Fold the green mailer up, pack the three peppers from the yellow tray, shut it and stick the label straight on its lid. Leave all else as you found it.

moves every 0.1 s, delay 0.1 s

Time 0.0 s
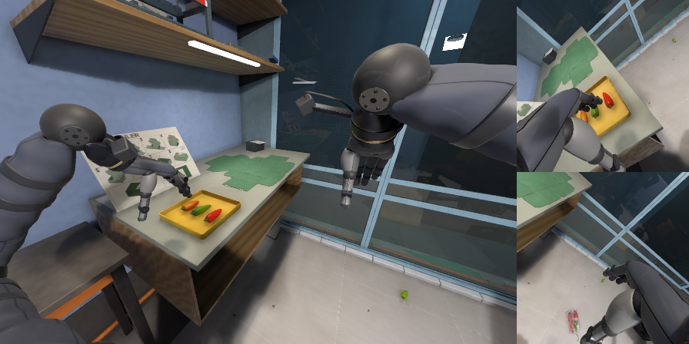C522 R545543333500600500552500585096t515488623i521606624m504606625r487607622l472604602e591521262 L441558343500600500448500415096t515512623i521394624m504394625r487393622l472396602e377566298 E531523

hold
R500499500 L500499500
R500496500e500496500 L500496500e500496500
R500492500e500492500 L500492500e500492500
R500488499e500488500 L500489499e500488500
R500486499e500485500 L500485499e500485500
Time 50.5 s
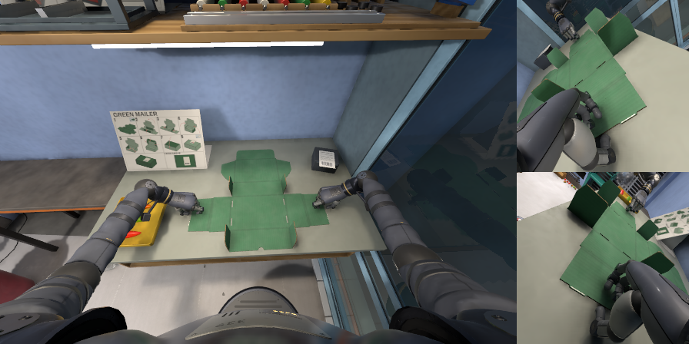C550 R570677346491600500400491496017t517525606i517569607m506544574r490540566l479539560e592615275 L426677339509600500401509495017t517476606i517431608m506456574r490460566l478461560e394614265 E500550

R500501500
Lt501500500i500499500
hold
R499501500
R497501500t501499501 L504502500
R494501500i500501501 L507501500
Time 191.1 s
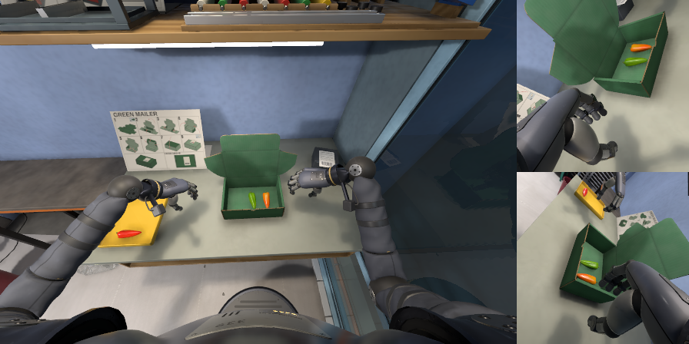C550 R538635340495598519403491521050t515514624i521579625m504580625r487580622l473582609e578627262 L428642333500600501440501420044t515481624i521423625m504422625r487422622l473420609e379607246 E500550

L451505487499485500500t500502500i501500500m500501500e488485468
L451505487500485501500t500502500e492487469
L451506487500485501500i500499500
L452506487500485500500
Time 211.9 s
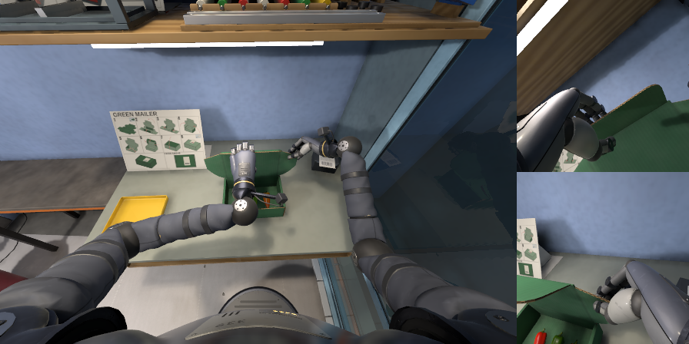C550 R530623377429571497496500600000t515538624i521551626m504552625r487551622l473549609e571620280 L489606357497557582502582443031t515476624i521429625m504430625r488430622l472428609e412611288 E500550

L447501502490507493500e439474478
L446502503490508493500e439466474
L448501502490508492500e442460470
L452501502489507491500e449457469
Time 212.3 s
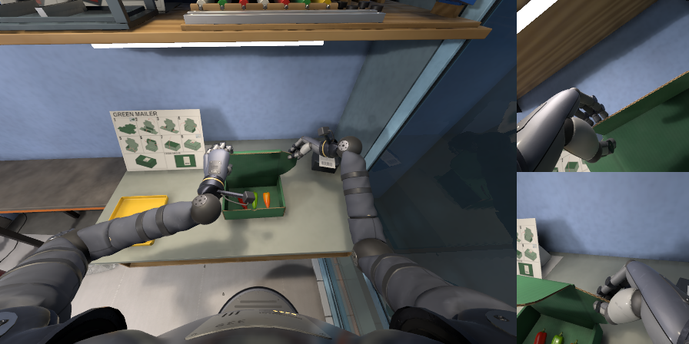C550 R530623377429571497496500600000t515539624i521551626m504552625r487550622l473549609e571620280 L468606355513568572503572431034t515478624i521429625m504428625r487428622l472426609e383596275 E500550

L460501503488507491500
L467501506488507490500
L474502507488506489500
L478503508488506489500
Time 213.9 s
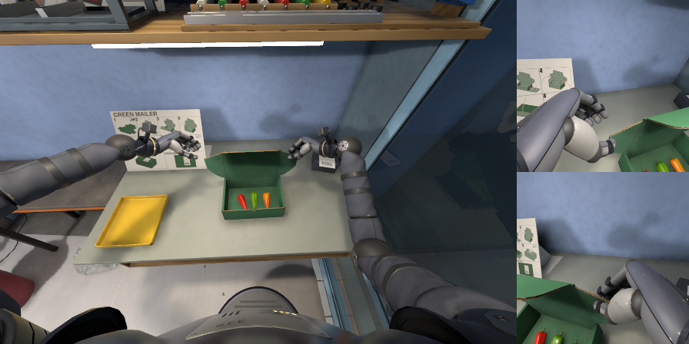C550 R530623377429571497496500600000t515539624i521551626m504552625r487550622l473549609e571620280 L439611373570571504504501400034t515478624i521429625m504429625r487428622l472426609e369564277 E500550

hold
hold
hold
hold
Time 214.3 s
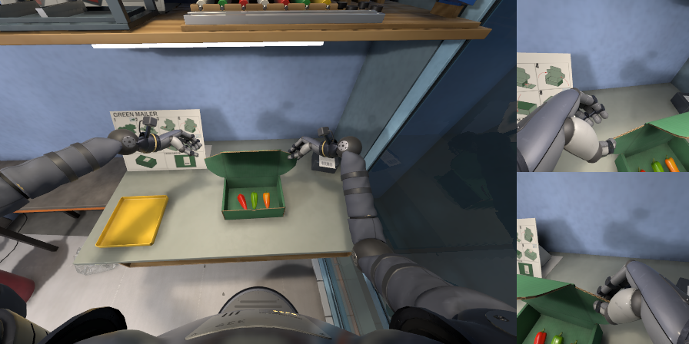C550 R530623377429571497496500600000t515539624i521551626m504552625r487550622l473549609e571620281 L439612374571571502504500400034t515478624i521429625m504429625r487428622l472426609e370564278 E500550

R501500499 L515514498500499500500t500501500i500499500m500499500r500499500l500499500
R501500498500499500500 L528526495
L527524495
L516514499
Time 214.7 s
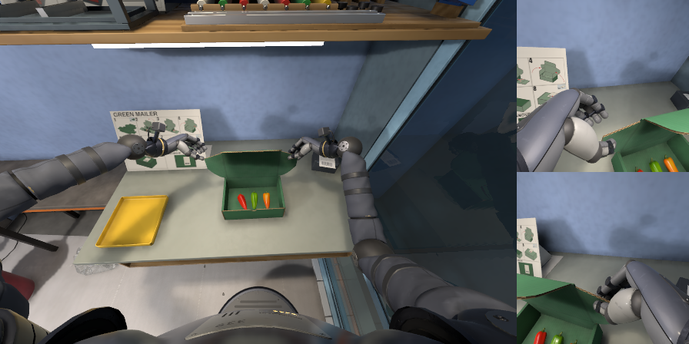C550 R530623377429571497495500600000t515539624i521551626m504552625r487550622l473549609e571620280 L445617373571571503505499400035t515478624i521428625m504428625r487427622l472426609e371566280 E500550

L511510500
L509510500
L506506500
L502502500
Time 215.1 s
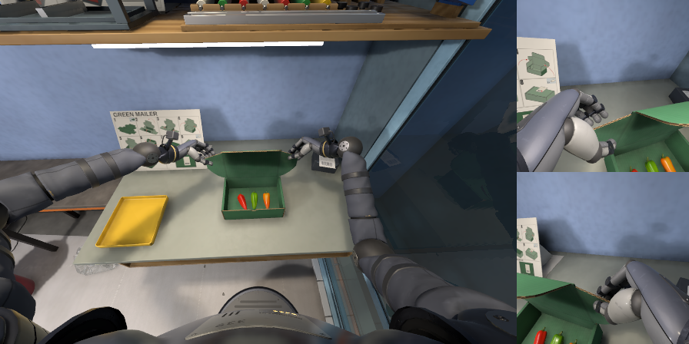C550 R530623377429571496495500600000t515539624i521551626m504552625r487550622l473549609e571620280 L451623372571571503505500400036t515479624i521428625m504428625r487427622l472426609e373568283 E500550

hold
hold
Rt501525489i498486494 Lt500496500i500504500m500504500r500505500l500505500
Rt501527487i498485493m500496498r501495497 Lt500495500m500505500r500506500
Lt500495500i500504500m500505500r500506500l500505500
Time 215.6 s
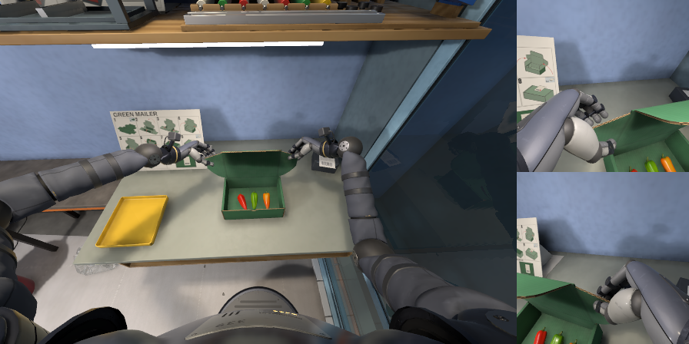C550 R530623377429571496495500600000t515539624i520551626m504552625r487550622l473549609e571620280 L451623372571571503505500400032t515477624i521430625m504430625r487430622l472428609e374568283 E500550

Rt502527487i500484493 Lt500496500i500504500m500505500r500506500l500505500
Lt500496500i500504500m500505500r500506500l500505500
Lt500496500i500504500m500505500r500506499l500505500
Lt500496500i500504500m500505500r500506499l500505500
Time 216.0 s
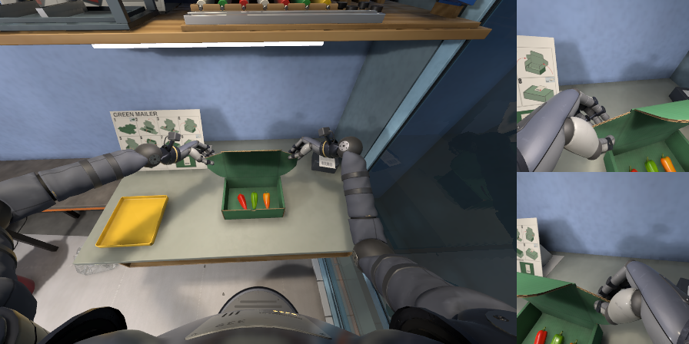C550 R530623377429571496495500600000t514539624i519552626m503552625r487550621l473549609e571620280 L451623372571571503505500400021t515471624i521435625m504436625r487437622l472435609e374568283 E500550

Lt500496500i500504500m500505500r500506500l500505500
Lt500496500i500505500m500505500l500505500
Lt500496500i500505500m500505500r500505500l500505500
Lt500495500i500505500m500505500r501500500l500505500
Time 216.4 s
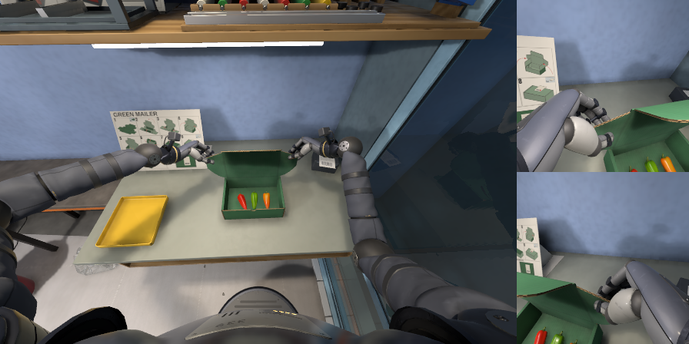C550 R530623377429571496495500600000t514539624i519552626m503552625r487551621l473549609e571620280 L451623372571571503505500400010t515467624i521440625m504442626r487444622l472441609e374568283 E500550

Lt500495500i500505500m500506500r500498500l500505500
Lt500495500i500505500m500503500r500498500l500504500
Lt500495500i500505500m500499499
Lt500494498i500502499m500503498r500501499l500504500
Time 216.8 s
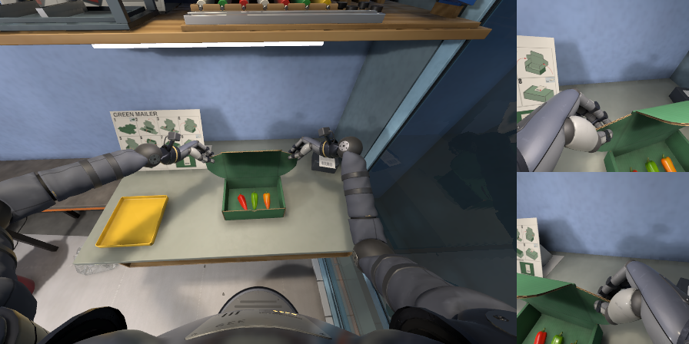C550 R530623377429571496495500600000t514539624i519552626m503552625r487551621l473549609e571620280 L451623372571571503505500400001t515462625i521445626m504447626r487443622l472446609e374568283 E500550

Lt502484493i499507496m500506497r500503499
Lt503476488i499513493m501509496
Lt503474488i499514494m501509496r501503499
R500500499500501500500 L500500499500499500500t503476489m501510496
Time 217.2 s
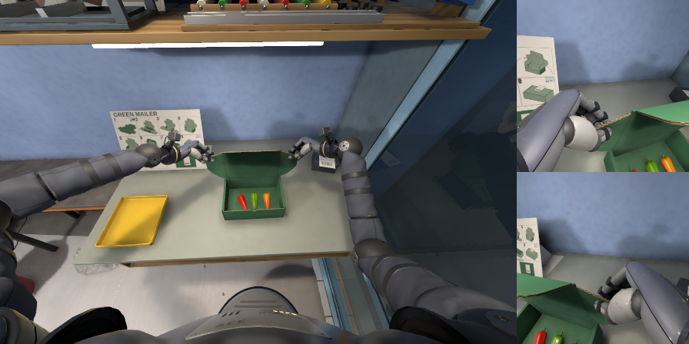C550 R530623377429571496495500600000t514539624i519552626m503552625r487551621l473549609e571620280 L451623372571571503505500400000t516459623i522446625m504447625r487446621l472450609e374568283 E500550

R500501496500505500500 L500501496500495500500
R500502493500509500500e500508486 L501502493500491500500
R500502491500512500500e505509482 L503502490500488500500t502475488i497513494
R499502490499514500500e504509481 L504502490500486500500
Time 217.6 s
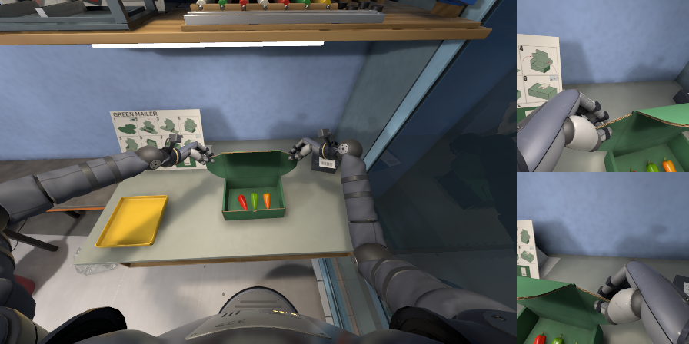C550 R530623375429571503504499600000t514539624i519552626m503552625r487551621l473549609e572623275 L451624371570571510514500401000t516459624i523447625m505447626r488446621l472450609e372571280 E500550

R497502489499515500500 L505502490500485500500
R496502489499515500500e491511481 L505502491499485500500
R494502489499515500500t503526488m501495498r501495498l500499499e495509482 L507502491499485500500
R493502490499515500500e497507485 L509502491500485499500
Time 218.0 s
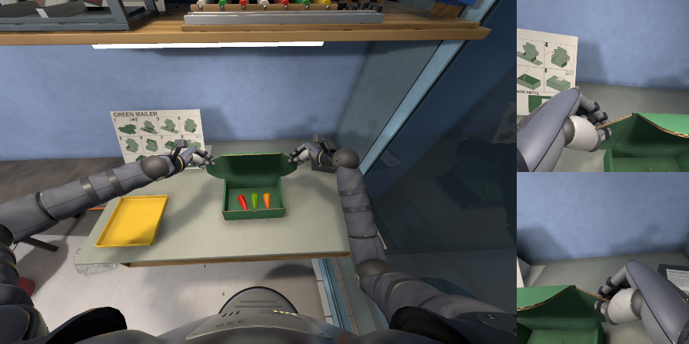C550 R530623371432571518525500597000t514539624i519552626m503552625r487551622l472549609e570627268 L452623368566571525535500406000t515459624i520447625m505447626r488445621l472450609e373579276 E500550

R491502490500515500500e496506487 L511502491500485499500
R489502491500515501500e494505488 L512502492499485499500
R488502491499514501500e492504491 L514502492499485499500
R487502492499514501500e490504494 L515502493500485500500t504476489m500510495
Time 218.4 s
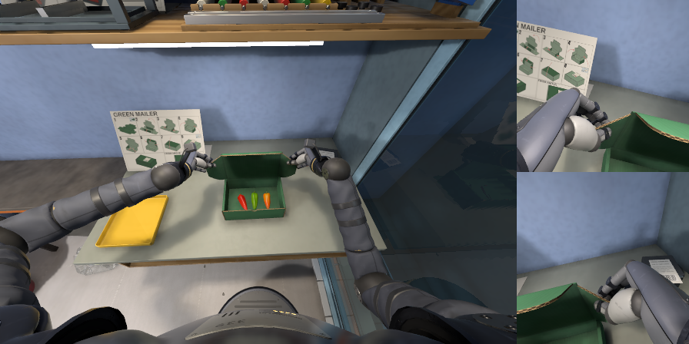C550 R528623368438571534547499588000t514540624i519553626m504552625r487550621l473548608e569629263 L454623365558571539556500417000t515459623i520446625m505447626r488446621l472450609e376586277 E500550

R488502494499512501500i500481492e491503496 L513502495500488500500
R490502497e494501499
R493502499500501500500i499480491r500499500 L506502500499499499500
Rt501525488i498482492r500501500
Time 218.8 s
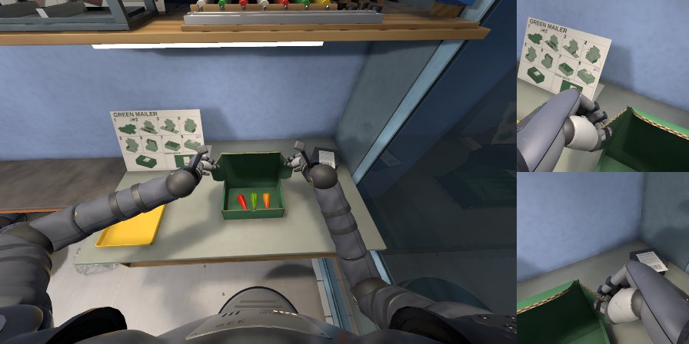C550 R526623367443571542559500581000t516540624i521554627m504551625r488548620l473548608e566630262 L456623363552571548567501426000t516459624i520445625m505448625r488447620l472450609e380590279 E500550

hold
Rt498526488i495485494r500499500 Li500516493m500507496
Ri492488495r500499500
hold
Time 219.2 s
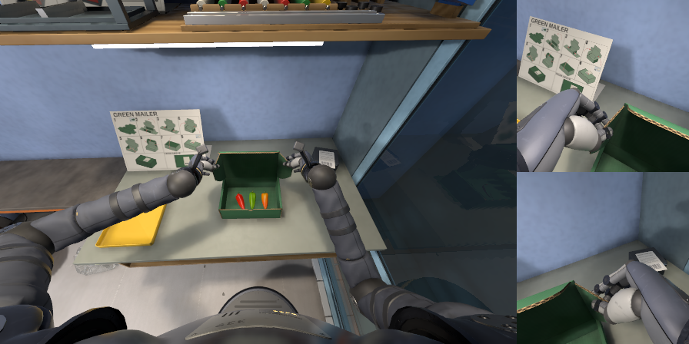C550 R526624367443571542559500580000t518540624i526553626m504551625r488549621l473548608e566630261 L456624363552571548568500426000t518460624i522444625m504449625r488447620l472450609e380590279 E500550

R493500499500502500500t497525488i495482492r500498499e497500501 L507501498499498500500t499476488i497515493m500506497
R490500497500508500500i496480491e493501502 L511501497499492500500
R487501496499513501500e489501503 L515501496500488500500i498516493
R486501496500514501500e488500504 L516501497500487500500
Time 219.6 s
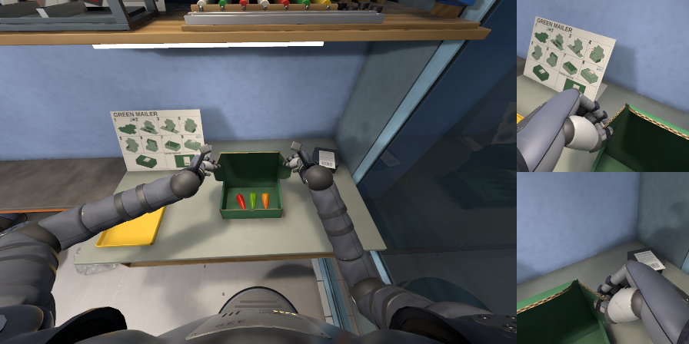C550 R524624366448571547566499575000t516541624i524554627m504552625r487549621l473548608e564630262 L458623363547571553574501433000t517459624i520444625m503449624r488447620l472450609e385594282 E500550

R484500497500514501500i495483493e487499507 L516501498499487499500t499476489i500516494
R482500497500514501500e487498510 L517501498499487499500
R482500498500510500500e490497511 L518501499499491499500t497477489
R484500500t497523489i496480492r501499500e496497510 L517501500
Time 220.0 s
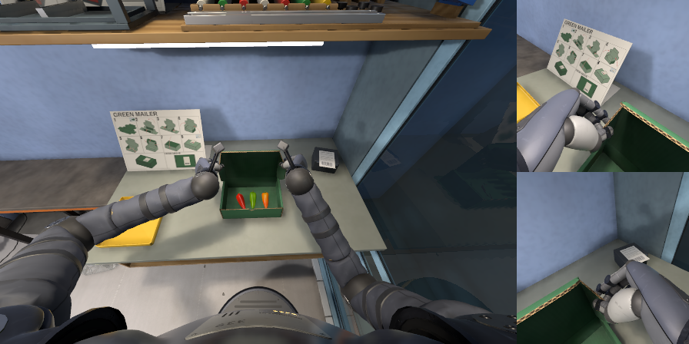C550 R521624365459571558582500558000t518541624i523556627m504551625r487547620l473548608e560630265 L461624362534571562587501451000t519459624i522442626m503448625r488447620l472450609e396600288 E500550

R485501502e500497510 L517501502
R483501502e501497510 L518502503t495478490
R483501502t500525488i495477491m501493496e500497507 L517502502499504499500t499476488m501508496
Re500498503
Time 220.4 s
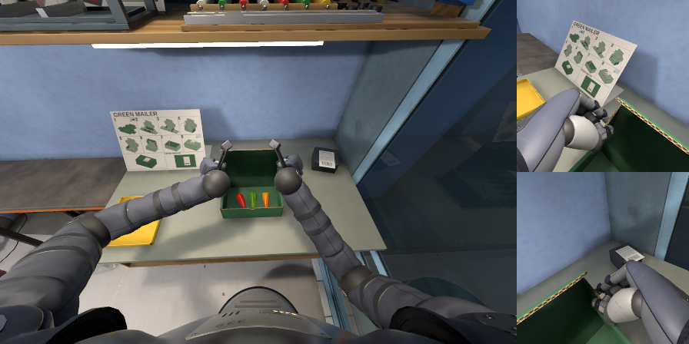C550 R518623366463571559584499554000t520541624i525560628m504552626r488546620l473548608e560628269 L463623364531571564589501455000t520457623i521439627m503446626r488447620l472450609e399601291 E500550

R487501500500495502500
R487500499
hold
R488504490505495502500e512502492 L513506490504506498500
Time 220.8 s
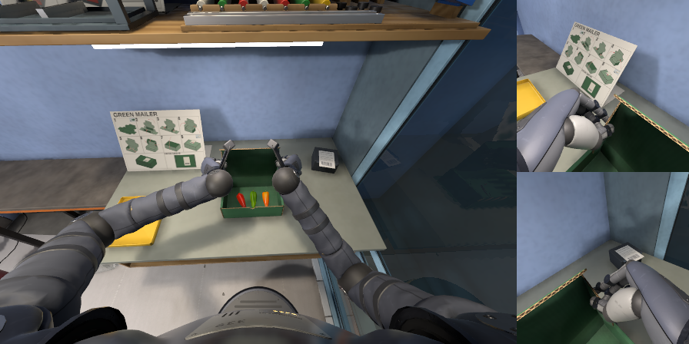C550 R518624366463571560585499553000t524541623i527560628m505551625r488546620l473548608e560628269 L464623364530571564590502456000t522456623i522438627m503446626r488447620l472450609e400601291 E500550

R489510476512495502500e528506477 L514512476511506499500
R490514468514494502500e529508466 L514517469513506499500
R490515470513494502500e517508461 L513518471511506499500
R490517476511494502500e510506461 L511520476510506499500e498516478
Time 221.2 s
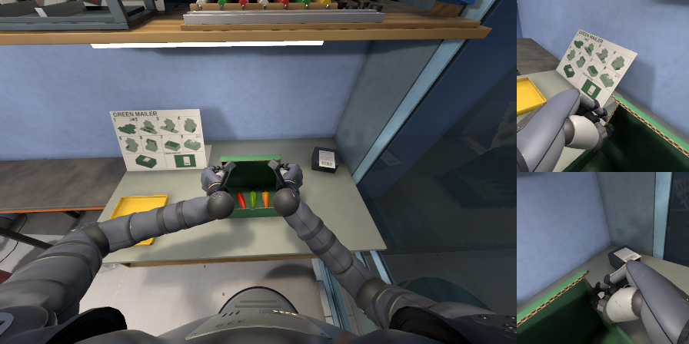C550 R519627358463561570585491553000t523541624i528560628m505551625r488546620l473548608e568630261 L464626356529560575590510457000t522456623i522436627m503446626r488447620l472450609e398605286 E500550

R490519480511494502500 L510522479509506499500e500519473
R491522481510494501500 L509525481509506500500e501520471
R492524483510495501500 L509526482509506500500e502519471
R493526485509495501500 L508527484508505500500e502515475
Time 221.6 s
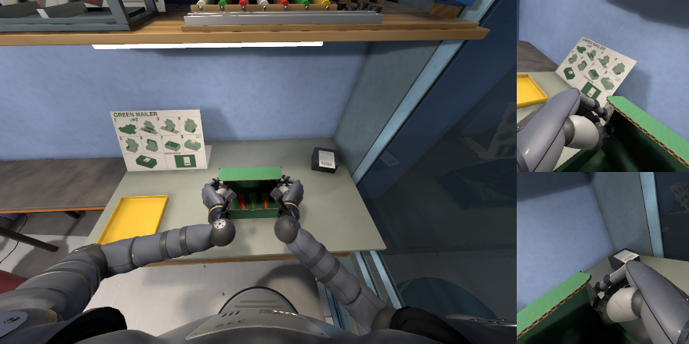C550 R519635349462545581584482550000t523541624i529559628m505551625r488546620l473548608e572632243 L465634347529545584589519459000t522455623i523435628m503446626r488447620l472450609e398614272 E500550

R493526488508495500500 L506527487507505500500
R494524491507495500500 L505525490506505500500
R495522493506495500500 L504523493505505500500
R496518496504496500500 L502518496503504501500
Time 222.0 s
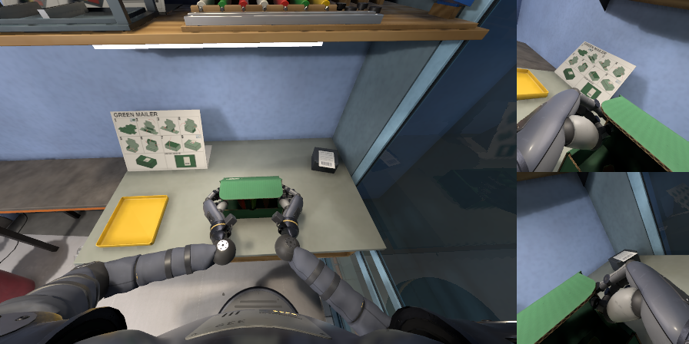C550 R520642345460534585584475549000t522541624i529559628m505551625r488546620l473548608e575632237 L464642342531534589589524460000t521456623i524436628m503447626r488447620l472450609e399618266 E500550

R498514498501496499500 L500514498501504501500
R500510500499494498500 L499510499500505502500
R501507501499493497500 L498507500498507503500
R501505501498494497500 L499505501497507503500
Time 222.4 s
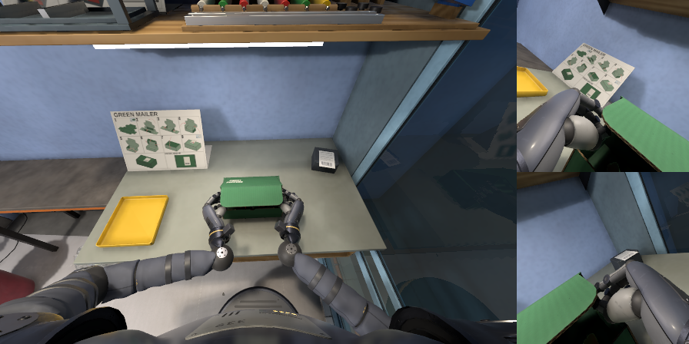C550 R521645344457531585581472551000t522539624i529558628m505550624r488546620l473548608e578631236 L463645341533531589586528458000t520456623i524438627m503447626r488447620l472450609e397617264 E500550

Rt498527487i490478491m500496497 Lt500477489
R499504501498497498500
hold
Lt500478489i496520493
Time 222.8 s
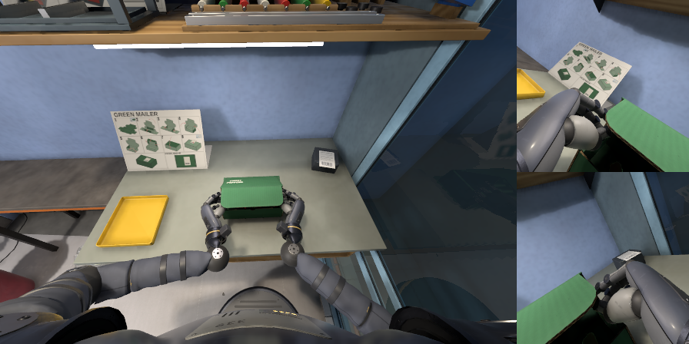C550 R521645344456532584580471553000t521539624i527558628m505550623r488546620l473548608e580630236 L463645341535532588585528455000t520457623i524438627m503447626r488447620l472450609e396616264 E500550

Lt500489495i498510497m501504498
Rm500497499 Lt500501500i501500500m500499500
Lt500502500i501498500m500498500r500498500l500498500
Lt499502500i501497500m500497500r500496500l500496500
L502502502t499503500i500497500m500496500r500495500l500495500
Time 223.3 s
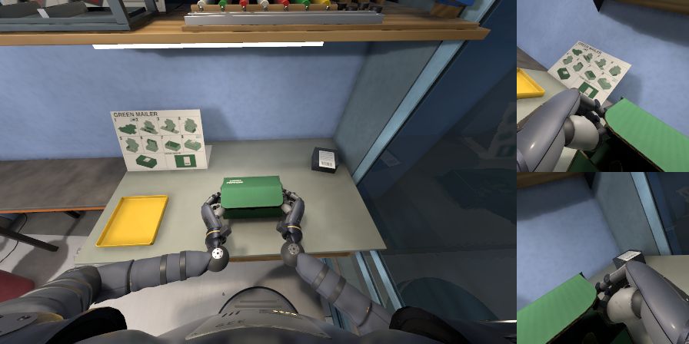C550 R521645344456532584580471553000t521539624i527558628m505550624r488546620l473548608e579630236 L463646340536533587585528455003t521459623i524436627m503445626r488446620l472449609e396616264 E500550

Lt498509501i499495499m500490500r500491501l500489500
Lt497512501i499494498m500489500r500490501l500487500
Lt496510501i498496498r499492501
Lt497506500i498498498l500492500
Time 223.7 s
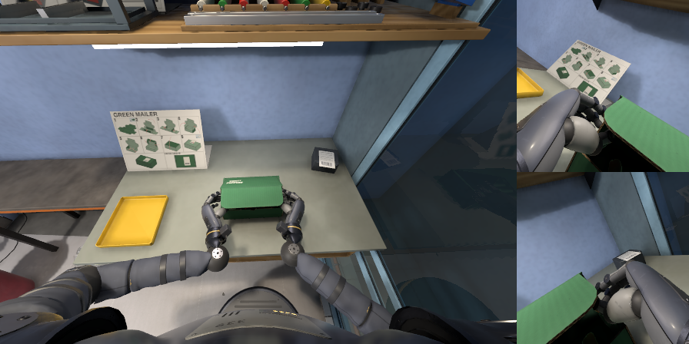C550 R521645344456532584580471553000t521539624i527558628m505550624r488546620l473548608e579630236 L463646341537534587584528454022t518469624i523430626m503435626r488435621l473436609e396616264 E500550

Lt498503500i498501499
L500499497i499503500r500499500
L500496491t499501500i500504501m501500500
Rt500528486i493479492 L501496484t499501500
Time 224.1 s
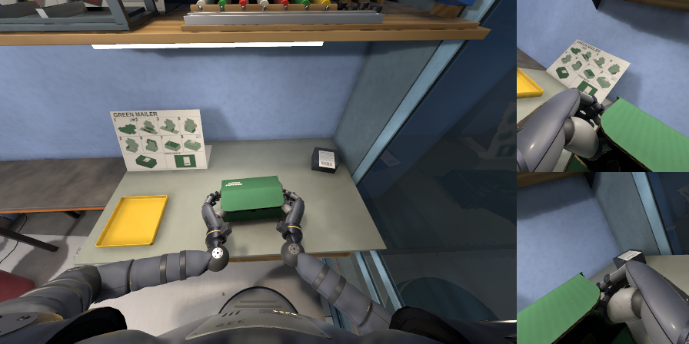C550 R521645344456532584580471553000t521540624i527558627m505549624r488546620l473548608e579630236 L464646340537534587584528454026t516473624i521430625m503433626r487433621l473431609e395616264 E500550

L501499478e497501493
L501501477i500502500e498501493
L502501479t500501500m500499499r500499500l500499500e499502492
L489502484t500502500i500500499m500498499r500498500l500498500e490496490
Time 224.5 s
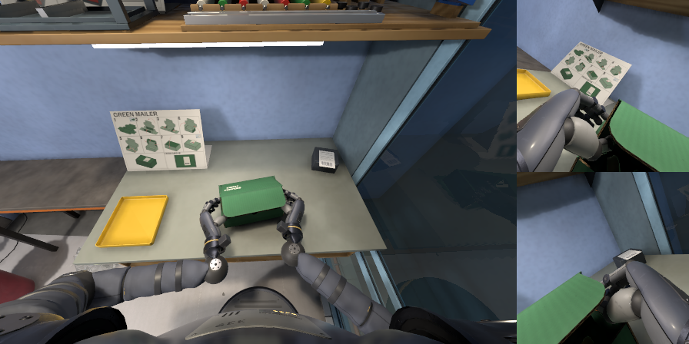C550 R521646344455533583579472554000t522540624i530557627m505549623r488546620l473548608e580630236 L464645332536534587584528454026t515474624i521432626m504433626r488432621l473431609e394616261 E500550

L468504491t500501500i500500499m500499500r500499500l500499500e475485486
L457501498499501503500t500509500i500491500m500492500r500491500l500491500e468477484
Rt498528487i489482493m499500500 L456496500495501508500t496511499i500483501m500484501r500487501l500483500
Ri490485494m500498499 L463491501492501513500t491508498i500480500m500483500r500481500l500481499
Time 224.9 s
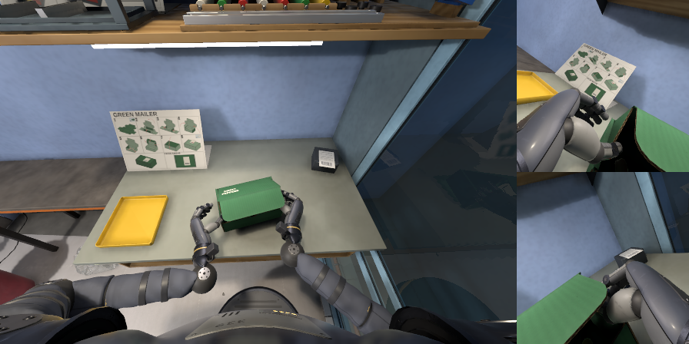C550 R519646343454533582579472555000t523537624i528553626m505547623r488546620l473548608e579630236 L453645328537536586583529452054t524496625i521427625m504427625r487426622l473424610e383609255 E500550

Rt496527488i493481492 L476488504491502515500t492503499i500487500m500487500
Rt498523489i499478490m500494497 L490487507491503515500t498502500
L495486506491503515500t501499501
Ri496479491m500496498 L497486506491502515500
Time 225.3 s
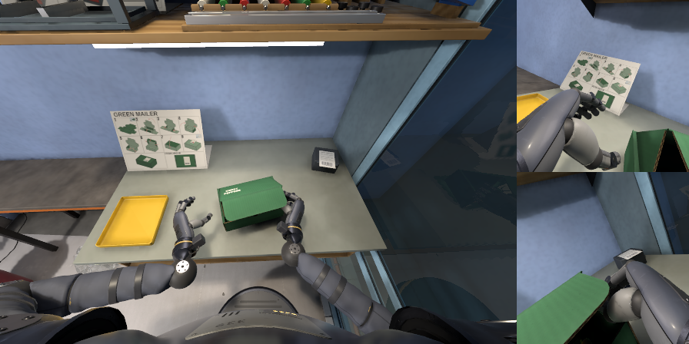C550 R521646344455533583579472554000t522541624i523554627m504548623r488546620l473548608e580630236 L444642329530552580575538447071t513497624i521411626m504411625r487411622l473408608e377601255 E500550

L498487506491502514500t501499500
L499486507491502514500e497491512
L500486507490503515500e498491514
L502486507490503515500e500493514
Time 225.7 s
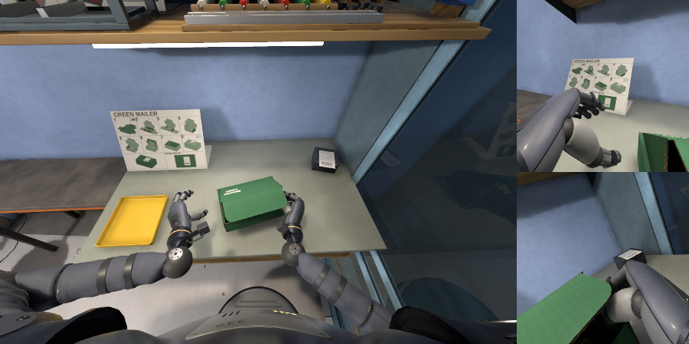C550 R521646344455533583579471554000t521541624i521554627m504548623r488546620l473548608e580630236 L442635331518570570563546437070t515496624i521411626m504411625r487410621l473408608e374596260 E500550

L502485507491503514500t500501500i500499500m500499500r500499500l500499500
L503484507491503514500t500502500i500498500m500497500r500497500l500498499
L505483507490504514500
L508480508490505513500t500502500
